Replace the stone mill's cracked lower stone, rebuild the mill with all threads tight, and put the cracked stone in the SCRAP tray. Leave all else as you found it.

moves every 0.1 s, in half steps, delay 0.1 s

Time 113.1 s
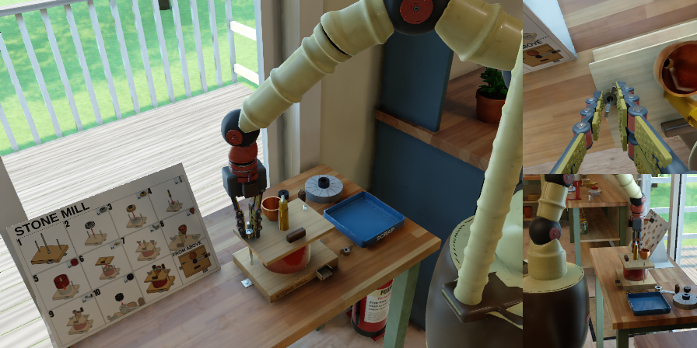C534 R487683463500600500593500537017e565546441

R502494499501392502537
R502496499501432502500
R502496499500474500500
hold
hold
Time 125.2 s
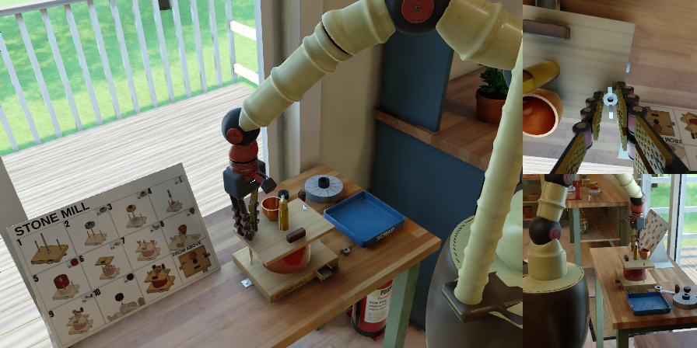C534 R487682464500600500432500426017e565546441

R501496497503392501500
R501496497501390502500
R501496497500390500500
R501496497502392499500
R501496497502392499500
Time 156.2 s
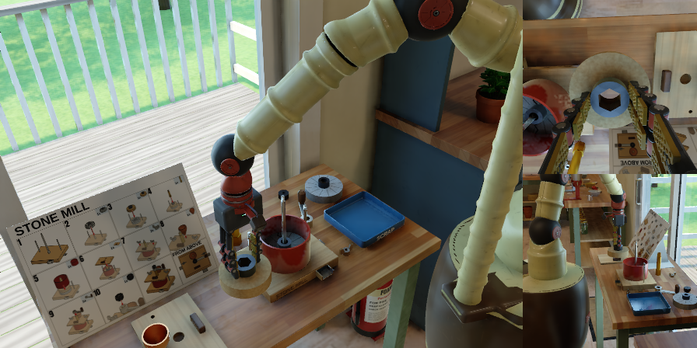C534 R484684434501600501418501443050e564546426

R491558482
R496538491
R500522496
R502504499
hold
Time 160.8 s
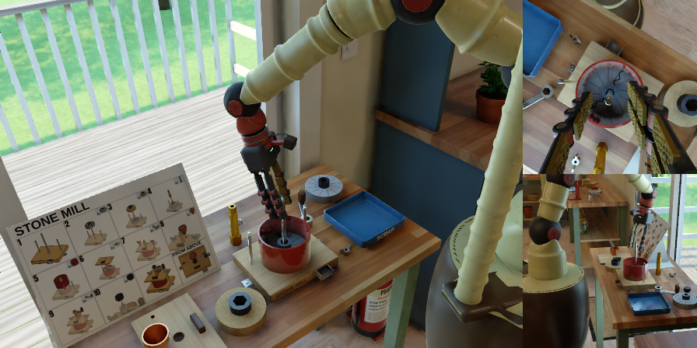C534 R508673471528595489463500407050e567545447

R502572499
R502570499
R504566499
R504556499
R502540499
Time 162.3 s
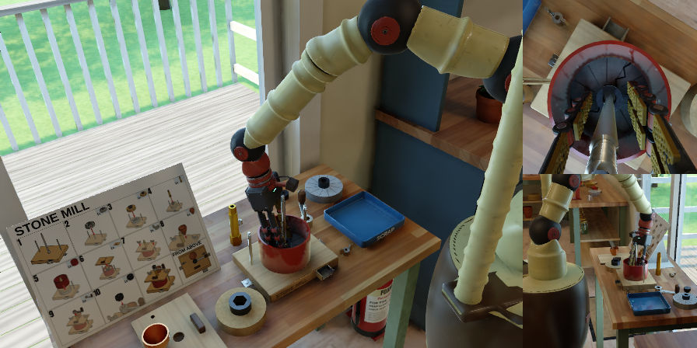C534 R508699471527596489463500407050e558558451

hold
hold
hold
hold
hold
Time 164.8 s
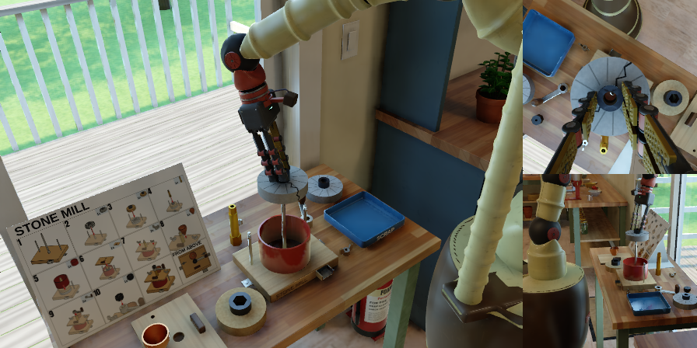C534 R508646472527596489463500407034e578534444

R488498578
R487536587
R488564589
R489590582
R490602573
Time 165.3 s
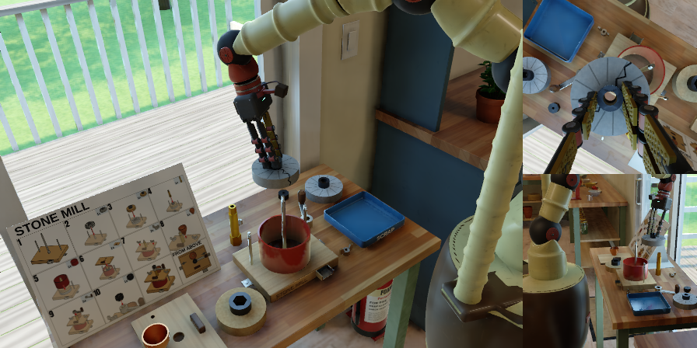C534 R503653496527595488463499407034e571542455

R493610563
R494612560
R494610556
R493604548
R496590534
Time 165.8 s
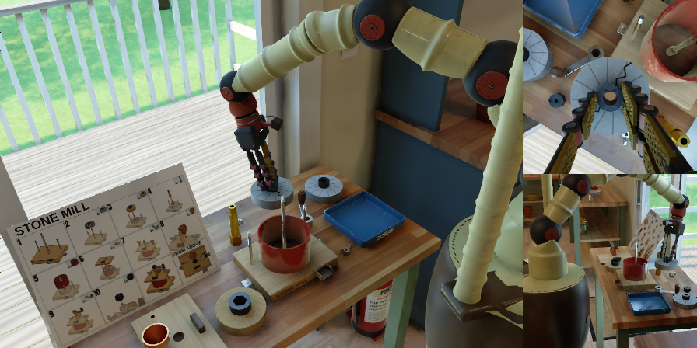C534 R500684512528595488463499407034e560562469

R499572520
R501548508
R501526502
R501508497
hold
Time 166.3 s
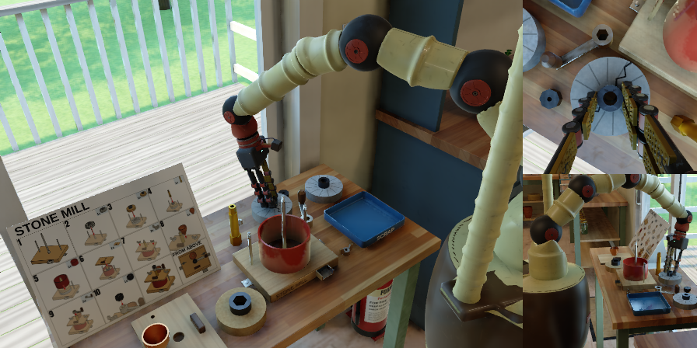C534 R500700517527596489463500407034e555575475

hold
hold
R502504499
R502514499
R502518499
R502512499
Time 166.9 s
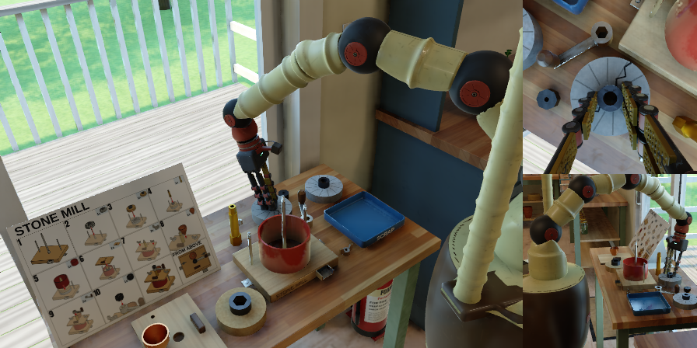C534 R500702517527596489463500407034e554577475

R502506499
R504508499501502502515
R502502499
R504498499500500500500
hold
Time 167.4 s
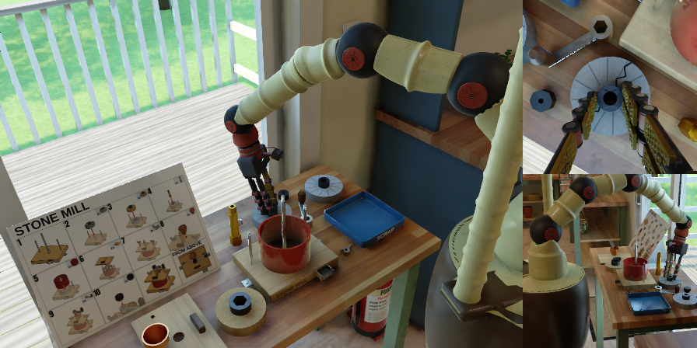C534 R500707517526596489462500407034e553579476

hold
hold
hold
hold
hold
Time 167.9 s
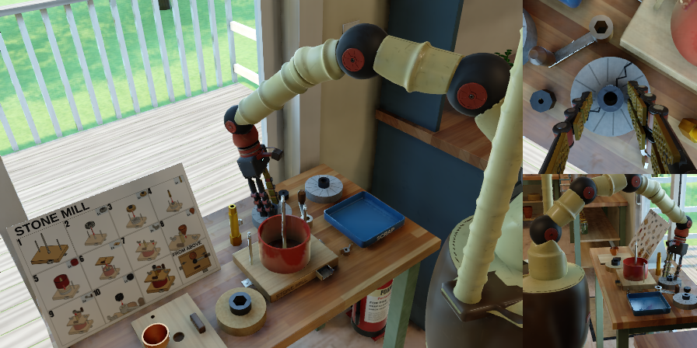C534 R500707517527596489462500407050e553579476

hold
R501480497
R504462499
R516442509500498500500
R532436522500496500500
R551448538500494500500
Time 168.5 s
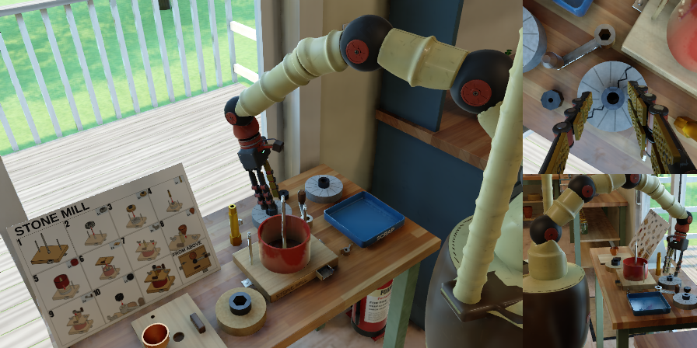C534 R502699518527596489463500407050e555575475

R567468549500492500500
R582484560499490498500
R589488568502490499500
R596492570502488499500
R596492570502488499500
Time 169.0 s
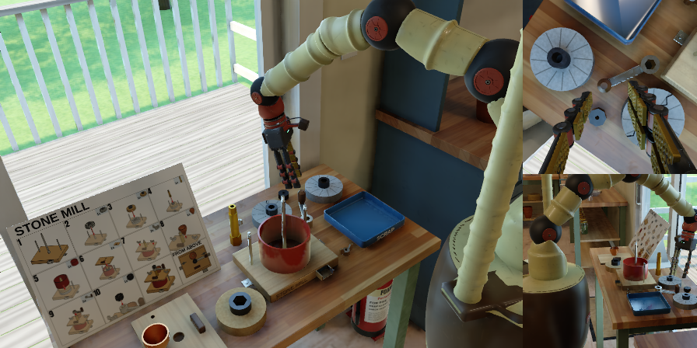C534 R518693532527596491470500405050e565567481

R585496563501490497500
R572502553501492497500
R553518537499492498500
R537530524
R520532512502498499500
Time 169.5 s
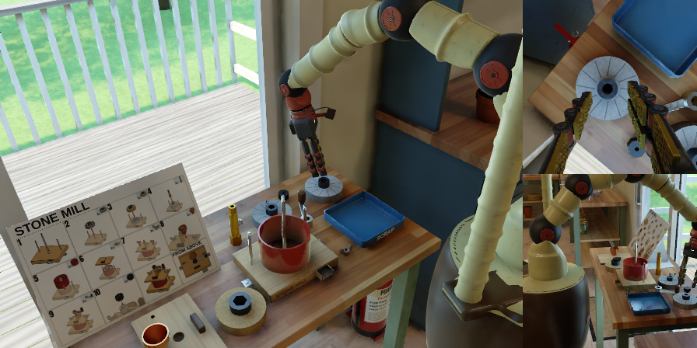C534 R539695547528596493479499402050e575565488

R508522503
R502510499
hold
R504496499
hold
R503498497
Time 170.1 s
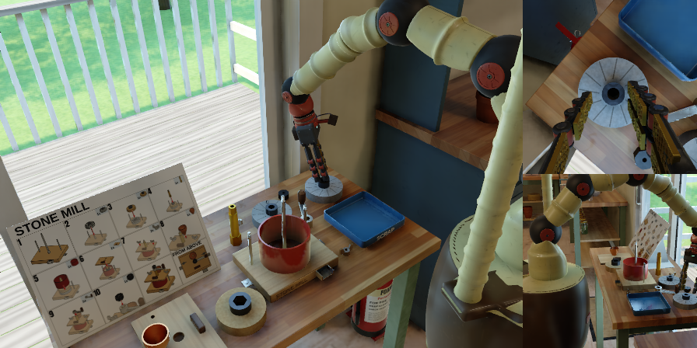C534 R541700549529596494479500402050e575568490

R504510494
R506522489
R507526491
R503522497
R502512499
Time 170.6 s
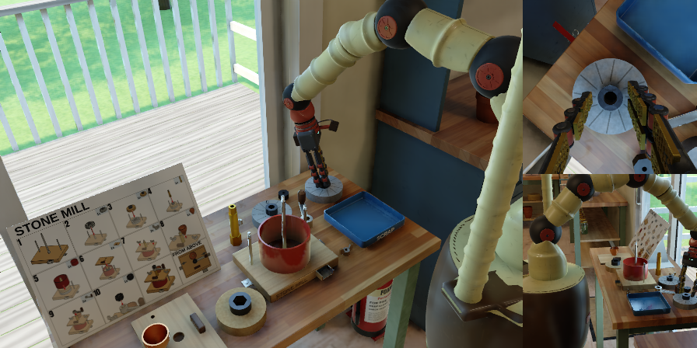C534 R542705548529596494479500402050e574570491

hold
hold
R503496497
hold
hold
R501496497500500500472
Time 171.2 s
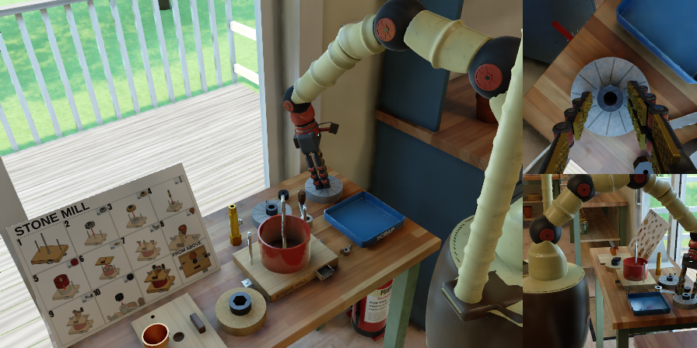C534 R542707548529596494479500402050e574571491

hold
hold
hold
hold
hold
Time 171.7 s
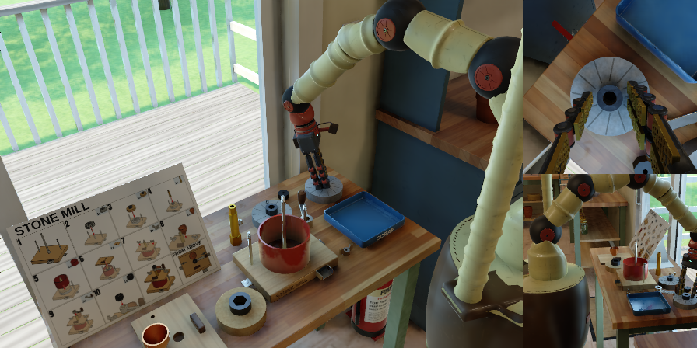C534 R541707548529596494479500402046e574571491

hold
hold
hold
hold
hold
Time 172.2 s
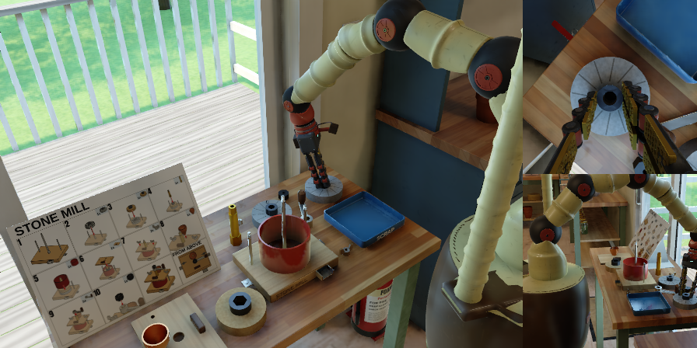C534 R541707548529596494479500402035e574571491

hold
hold
R504486499
R503472497
R501442497
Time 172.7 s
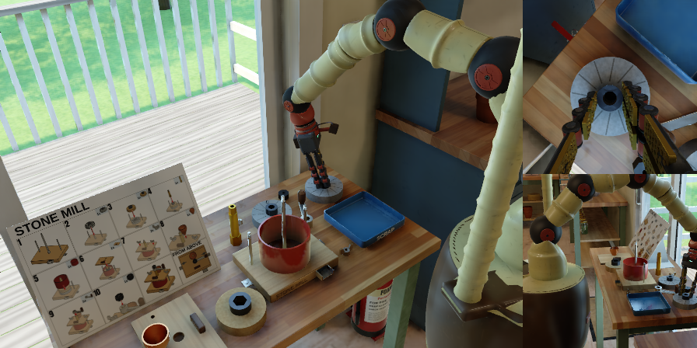C534 R542707547529596494479500402034e574571491

R496414491
R486388471
R477380447500504500500
R466386425500506500500
R460402408500506500500
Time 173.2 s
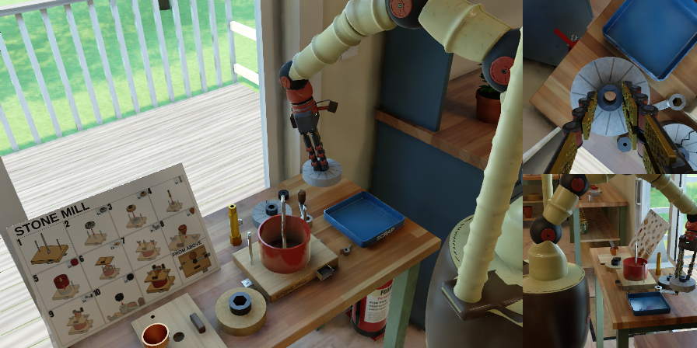C534 R539686542528596494478500402034e578557482

R457408401498506501500
R456410399498506501500
R456410399497506499500
R455412397499506498500
R455412397498508501500
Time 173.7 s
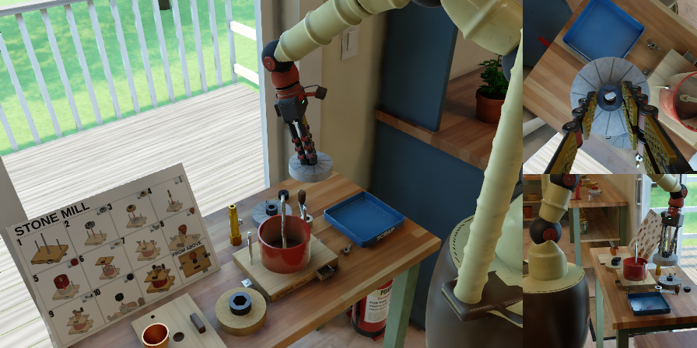C534 R527662514528596492473500404034e579542465

R455414395498508501500
R456422393498508501500
R456436393500506500500
R456454399498506501500
R460472410498506501500
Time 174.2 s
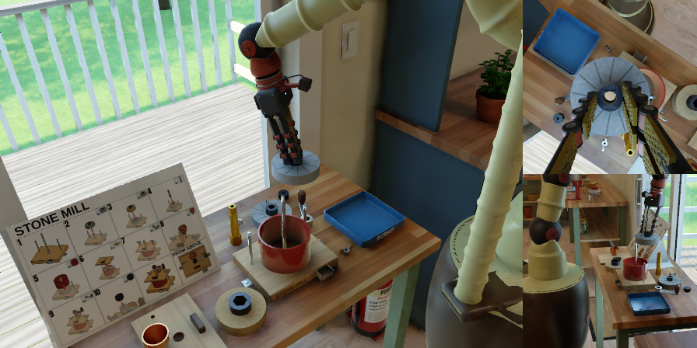C534 R515644487527596491467501406034e581534450

R468496424498506501500
R474512439
R485520461500502500500
R493518481
R500508496
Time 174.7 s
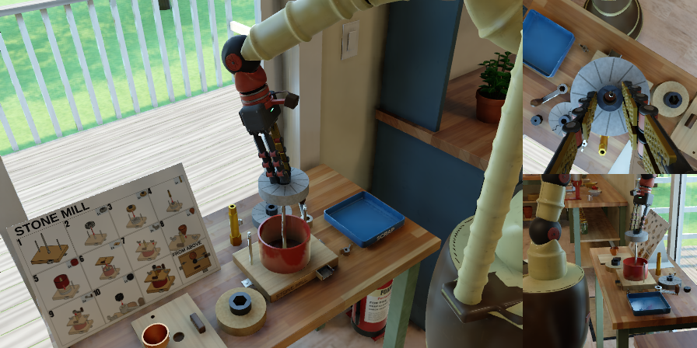C534 R508646471527596490464501407034e578534443

hold
hold
hold
hold
R501492497
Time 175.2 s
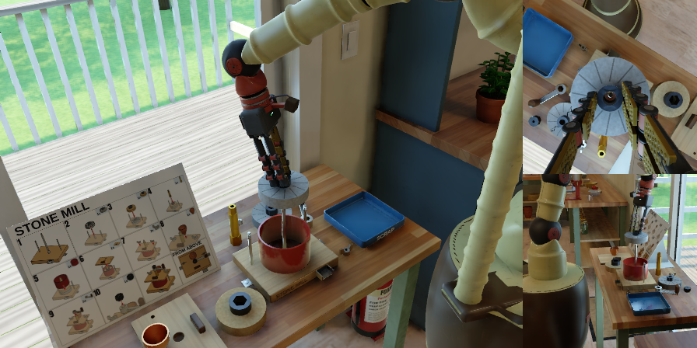C534 R508648471527596490463500407034e578534443

R501492497
R501492497
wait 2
R502494499499502498500
R502498499
R502514499
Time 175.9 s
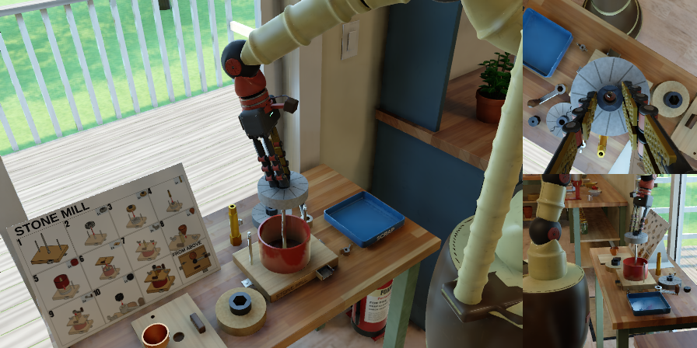C534 R508649471527596490463500407034e577535443

R502532499
R504550499
R504560499
R504562499
R504560499
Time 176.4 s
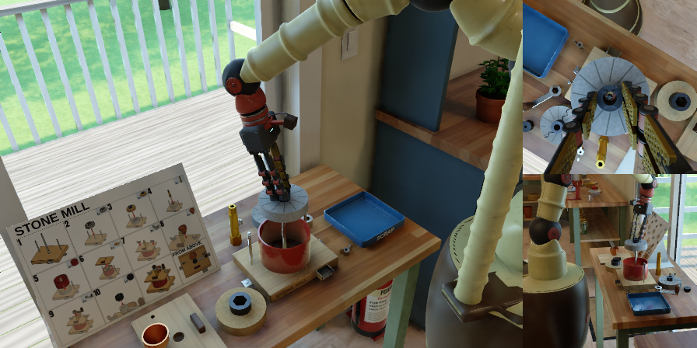C534 R508660471528596489463500407034e573539445

R503556497
R501548497
R502534499
R504522499
R502514499
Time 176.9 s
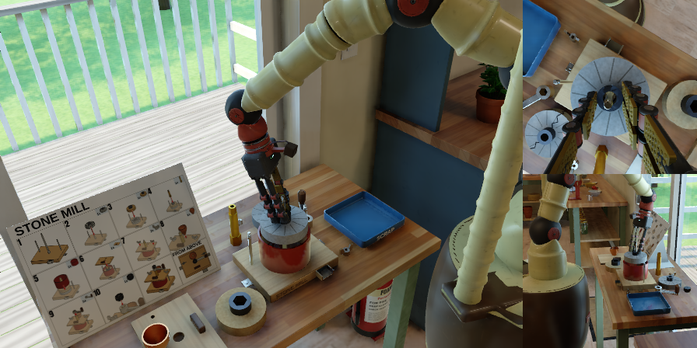C534 R508676471528595489463500407034e567546447

R504514499
R502522499
R502530499
R501540497
R501542497
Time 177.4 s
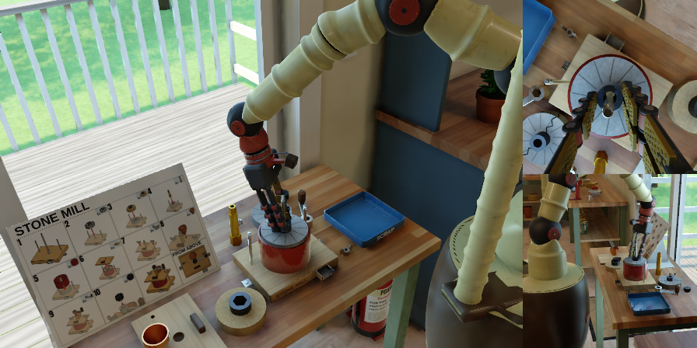C534 R508683471528596489463500407034e564550449

R504542499
R502538499
R504528499
R501516497
R502508499
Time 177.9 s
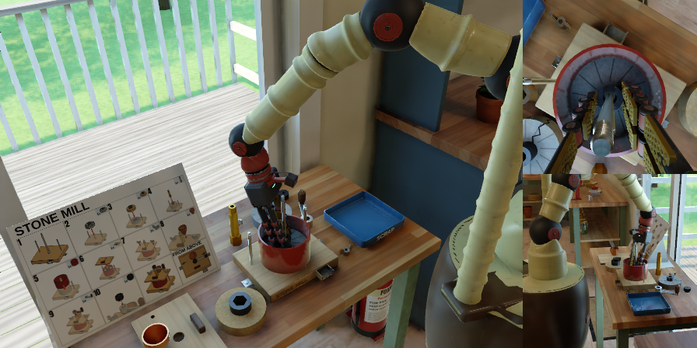C534 R508697471528595489463500407034e559556450

R504508499498500501516
R504502499
hold
hold
hold
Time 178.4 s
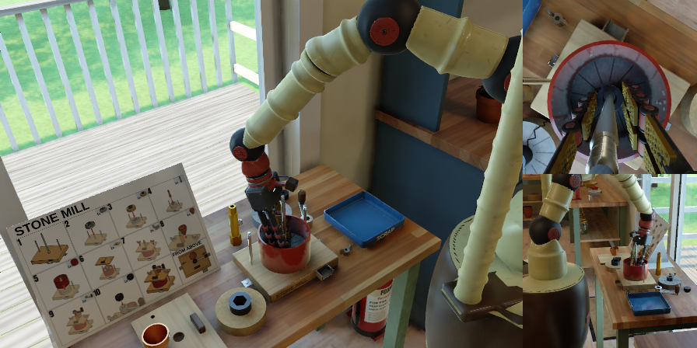C534 R508699471527596489463500407037e558558451

R502498499
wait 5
R504496499
hold
hold
hold
R502482499
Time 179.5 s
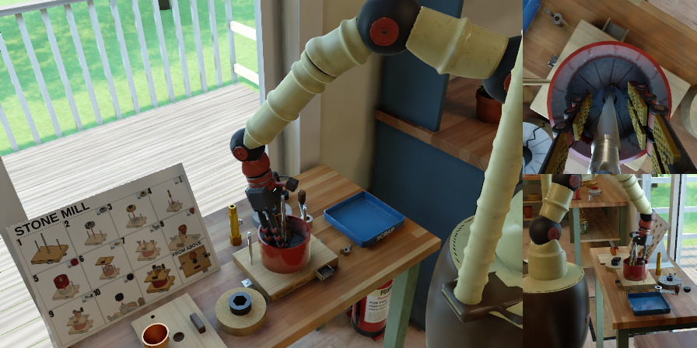C534 R508700471527595488463499407050e558558451

R502464499
R502438499
R504422499
R504410499
R504408499
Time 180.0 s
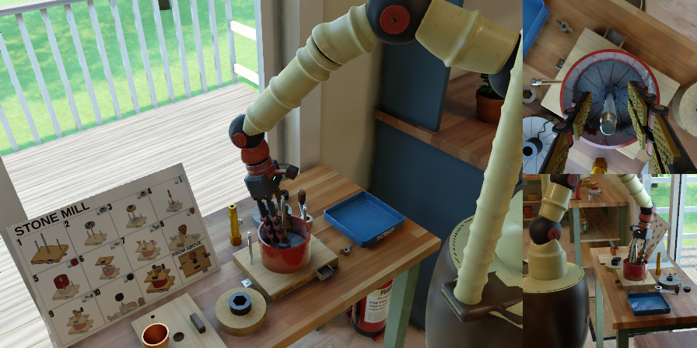C534 R508689471527596488463499407050e562552450

R502408499
R502408499
R501408497
R500412496502502499518
R494422485503506501500
